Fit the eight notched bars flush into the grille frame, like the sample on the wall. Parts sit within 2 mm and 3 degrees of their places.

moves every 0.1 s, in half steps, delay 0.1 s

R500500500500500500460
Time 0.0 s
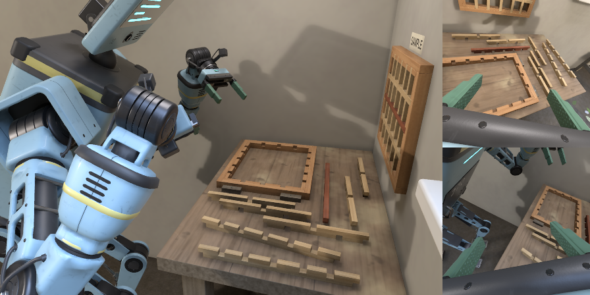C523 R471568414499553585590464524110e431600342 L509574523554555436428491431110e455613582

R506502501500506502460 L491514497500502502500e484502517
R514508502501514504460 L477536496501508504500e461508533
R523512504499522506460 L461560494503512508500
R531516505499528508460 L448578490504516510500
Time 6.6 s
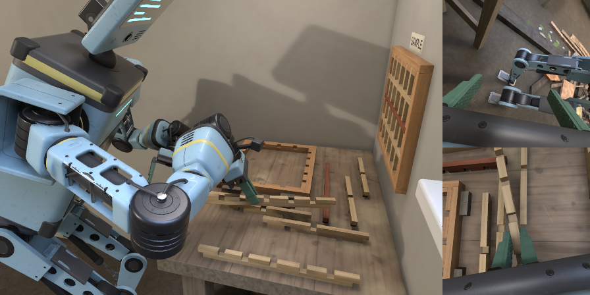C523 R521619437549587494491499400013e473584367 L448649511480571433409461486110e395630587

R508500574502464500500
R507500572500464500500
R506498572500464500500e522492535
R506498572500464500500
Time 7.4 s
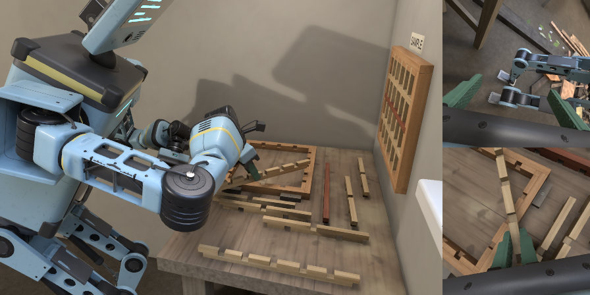C523 R525619470544587522545499411013e482584385 L448649511480571433409461486110e396630587

R506498572500466500500
R506500572502464500500
R506500572502464500500
R506498572500464500500
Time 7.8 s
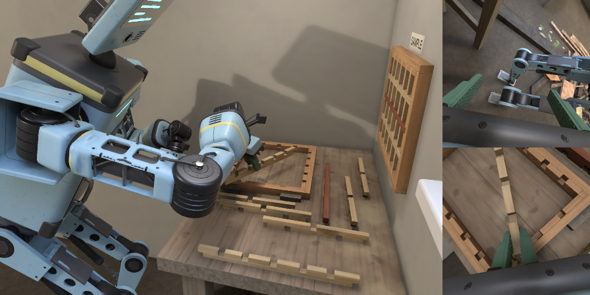C523 R526619486536587533568500427013e485583395 L448649511480571433409461486110e396630587

R506500574500464498500
R504504574502466498500
R503510566502466500500
R503514554500468500500
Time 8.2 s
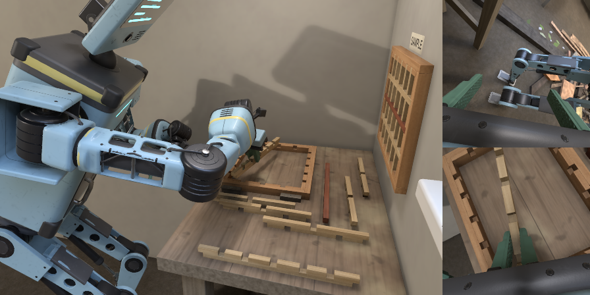C523 R527620502525587542585500448013e488583408 L448649511480571433409461486110e396630587

R502518540500474500500
R502518528500482500500
R500510514
hold
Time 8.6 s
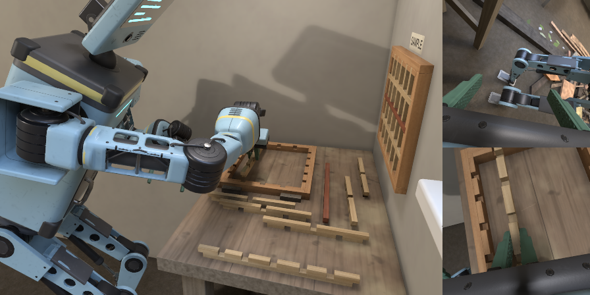C523 R528623512516587546594500466013e487583417 L448649511480571433409461486110e396630587

hold
hold
hold
R496502503
R492504503500498500500
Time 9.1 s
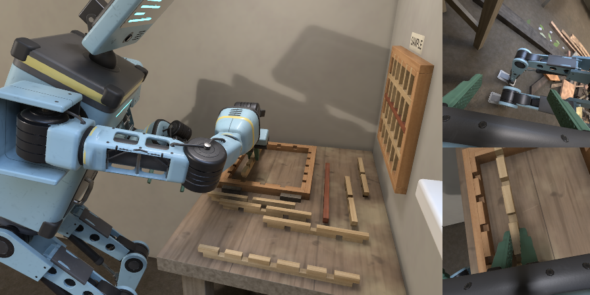C523 R527624513516587546594500467013e487584418 L448649511480571433409461486110e395630587

R494506503
R498510502
R500512500
R500510498
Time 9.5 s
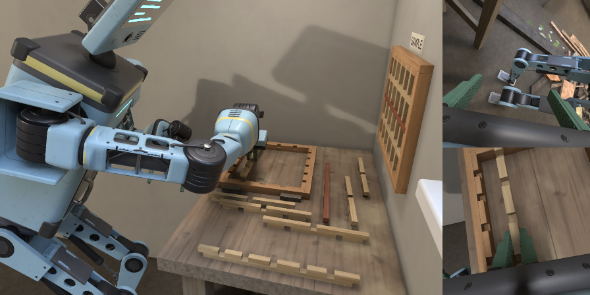C523 R526626513515587546595500468013e487585418 L448649511480571433409461486110e395630587

R499506496
R497504496
R500506500
R500510500
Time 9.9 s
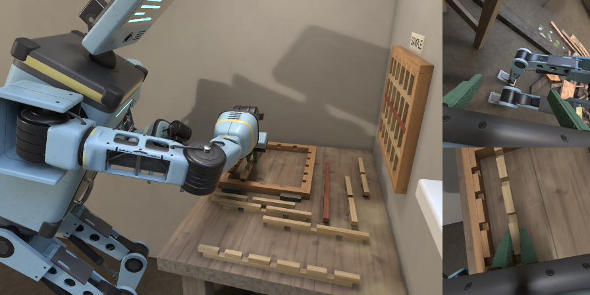C523 R526627513516587546595500468013e487585418 L448649511480571433409461486110e395630587

R500512500
R500512500
R504508499
R506504499
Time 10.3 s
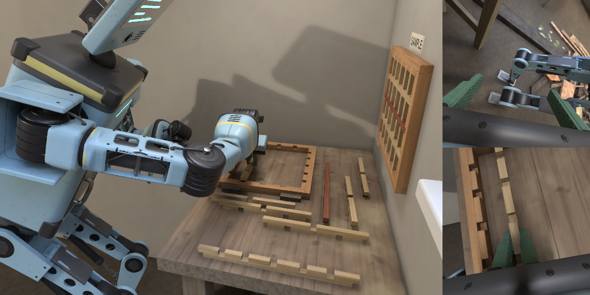C523 R526629513516587546595500468013e486586418 L448649511480571433409461486110e395630587

R504504499
R500508500
R498510500
R498512500502502500500
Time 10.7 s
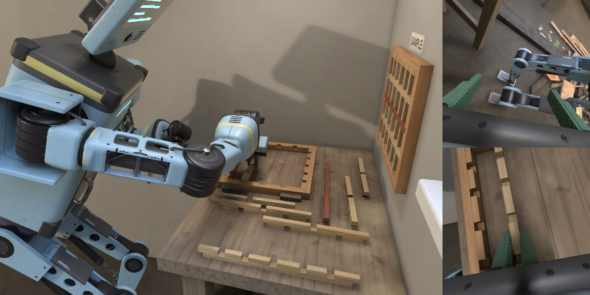C523 R527630513515588546595500468013e486587418 L448649511480571433409461486110e395630587

R498516500
hold
R500500500
hold
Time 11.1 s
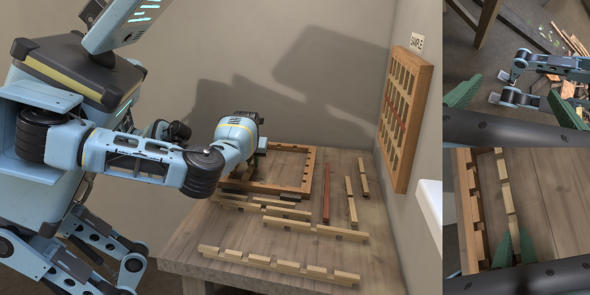C523 R527630513516587547595500468013e486587417 L448649511480571433409461486110e395630587

hold
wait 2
R500500500
R498500500
R496502499
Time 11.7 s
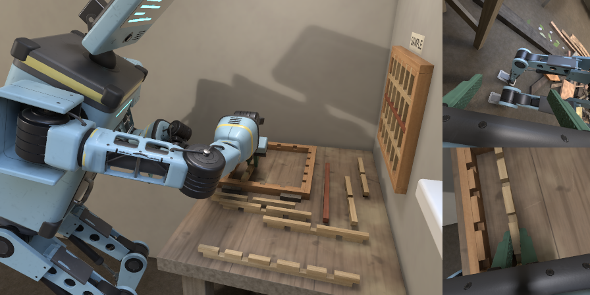C523 R527630513516587547595500468013e486587417 L448649511480571433409461486110e395630587

R496504499
R496504499
R496504501
R498504502
R501504504
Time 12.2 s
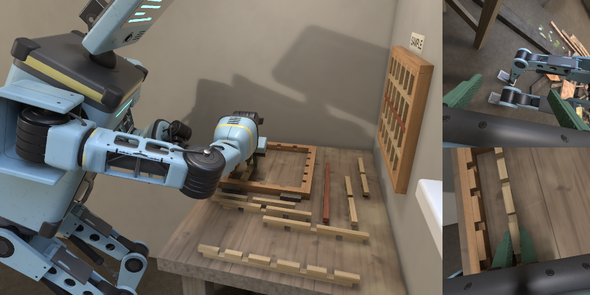C523 R527630513516587547595500467013e486587417 L448649511480571433409461486110e396630587

R502504502
R502506500
R500506500
R498506500
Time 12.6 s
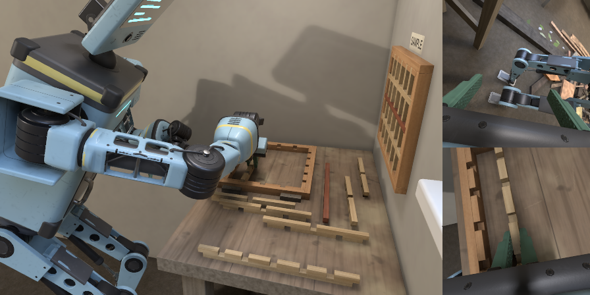C523 R527631513516587547595500468013e486588417 L448649511480571433409461486110e395630587

R498508500
R498508500
R498506500
hold
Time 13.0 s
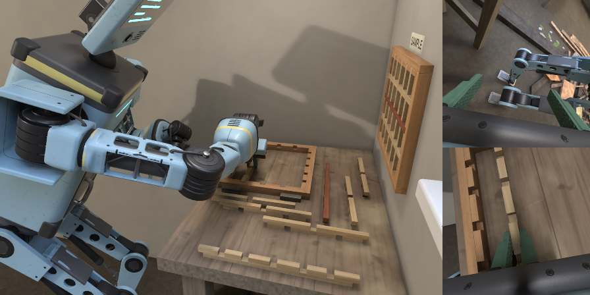C523 R527632513516587547595500467013e486588417 L448649511480571433409461486110e395630587

hold
R500500500498500500517
hold
R500500500
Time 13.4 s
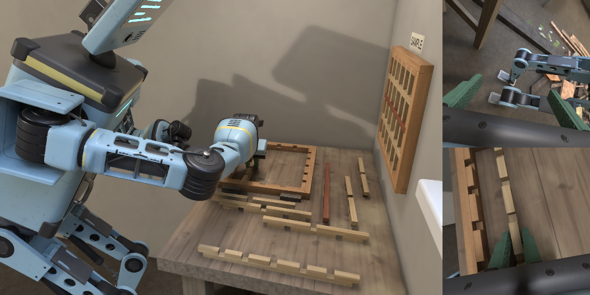C523 R527632513516587547595500468027e486588417 L448649511480571433409461486110e395630587

hold
hold
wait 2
R499472496500502500504
R498444488500504500500
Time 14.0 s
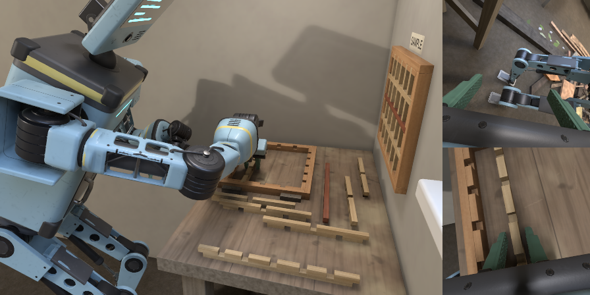C523 R526632513516587546595500467030e486588418 L448649511480571433409461486110e395630587

R498440464500516500500
R498456438500528500500
R499470421500534500500
R498480413500536498500
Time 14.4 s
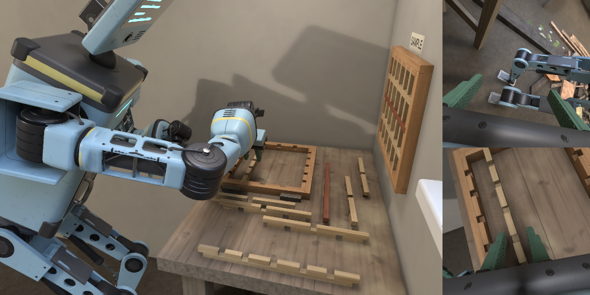C523 R526620503523587543588499453034e487583410 L448649511480571433409461486110e395630587

R495490408502536498500
R494498402502534500500
R496502399500534500500
R497502403500536500500
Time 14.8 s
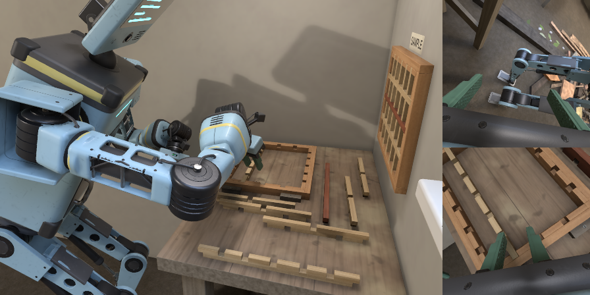C523 R525618479537586535570499429034e483584387 L448649511480571433409461486110e395630587

R495502406500536500500
R495502406500534500500
R495504406500534500500e467494436
R495504406500536500500
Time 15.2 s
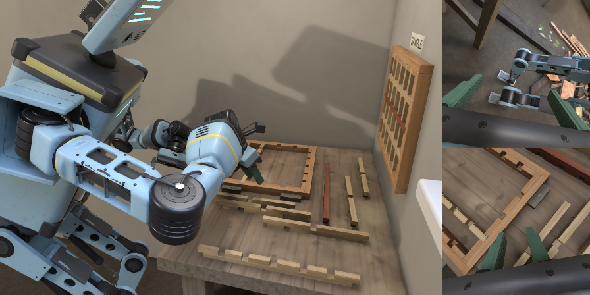C523 R524618460545586525551499414034e478585376 L448649511480571433409461486110e395630587

R495502404500536498500
R495502404500536498500
R495502404500536500500
R495502404500534500500
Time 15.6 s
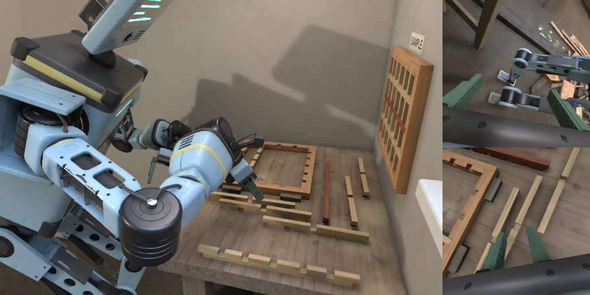C523 R523619439551585512525499403034e469584362 L448649511480571433409461486110e395630587

R495502404500534500500e455486448
R493502404500536498500e456484454
R493502404500536498500e452486455
R493502404500534500500
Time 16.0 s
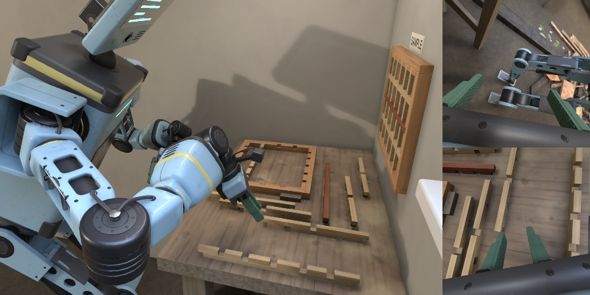C523 R521619417553584498498499400034e459582351 L448649511480571433409461486110e395630587

R493502406500534500500
R492502412500534500500
R494502428500526500500
R496502448500518500500
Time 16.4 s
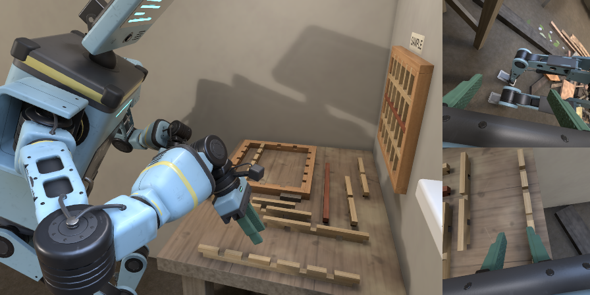C523 R519619397552584485473499404034e448579343 L448649511480571433409461486110e395630587

R498500474500510500500
R501500492
hold
R500500500
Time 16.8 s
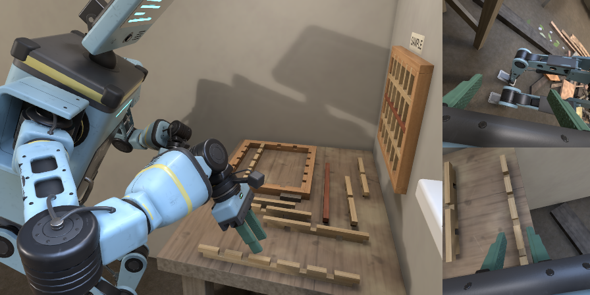C523 R519619392551584482467499406034e445578340 L448649511480571433409461486110e395630587

R500504502
R502526502498500498500
R502550500
R502556500
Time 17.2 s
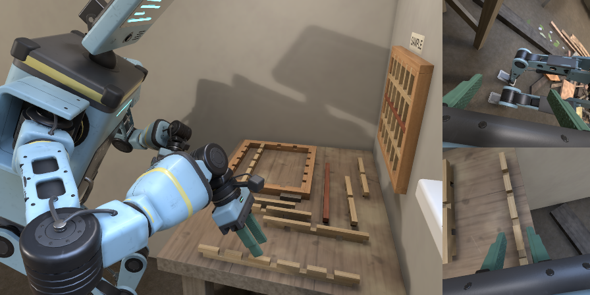C523 R519623392551584481467499406034e445579341 L448649511480571433409461486110e395630587

R500546500e498510502
R500526500
R500508500
hold
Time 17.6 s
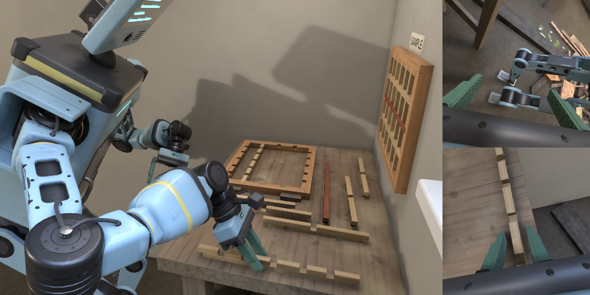C523 R519632392551584481467498406034e444582341 L448649511480571433409461486110e395630587

R500500500502500500466
hold
hold
hold
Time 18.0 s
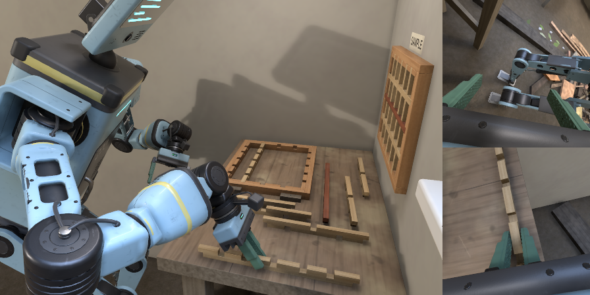C523 R519632392551584482467499406014e444582341 L448649511480571433409461486110e395630587

hold
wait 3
R500470502
R504442510498498500500
R511442533498484500500
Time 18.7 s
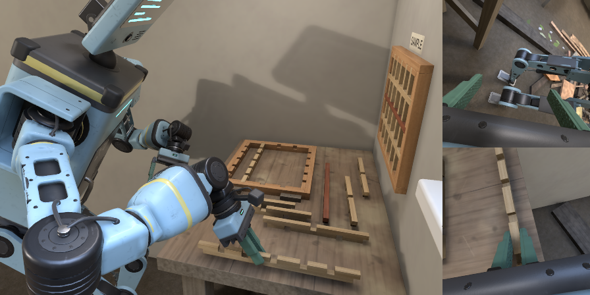C523 R519625392551584482468499405013e445580341 L448649511480571433409461486110e395630587

R522456559500470500500
R529472578500466500500
R533486592500466500500e554506536
R533494594500464498500e556506544
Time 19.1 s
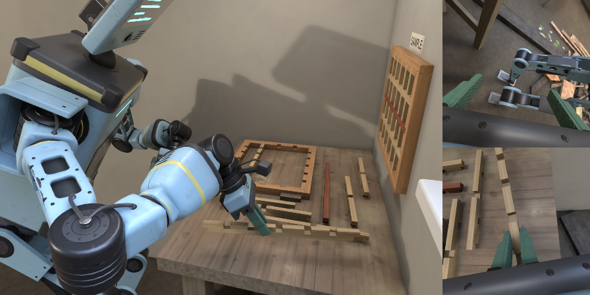C523 R524619406553584493488499401013e452581345 L448649511480571433409461486110e395630587

R531498592502464498500e549508543
R529500591502464500500
R528500589500464500500
R531498590500464500500
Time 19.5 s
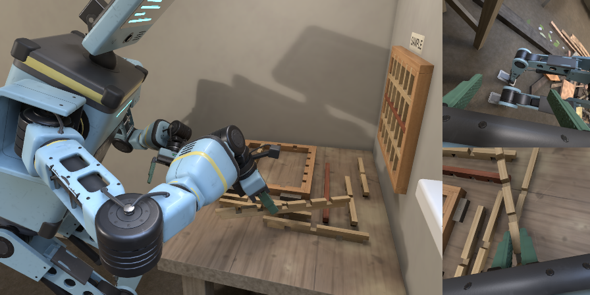C523 R531619427553584508516499401013e463582355 L448649511480571433409461486110e396630587

R531498590500464500500
R529500591502464500500
R529500591502466498500
R528498589500466498500e538494559
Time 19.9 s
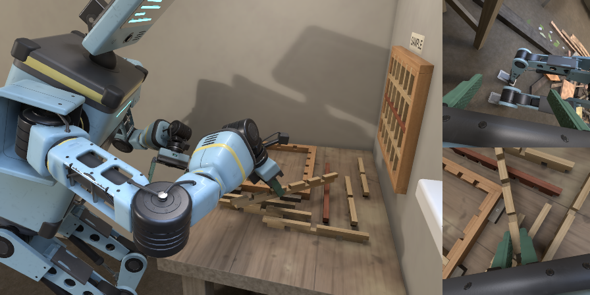C523 R539619450548584524546500411013e475584370 L448649511480572433409461486110e396630587

R528498589500464500500e536490561
R528498589502464500500
R526500589502464500500
R526500589500466498500
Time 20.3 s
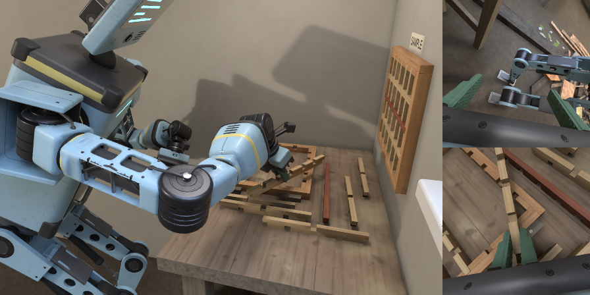C523 R545619467540584536566500425013e481583381 L448649511480571433409461486110e396630587

R528498589500466498500
R529498591500464500500
R529502591500466500500
R527508583500466498500
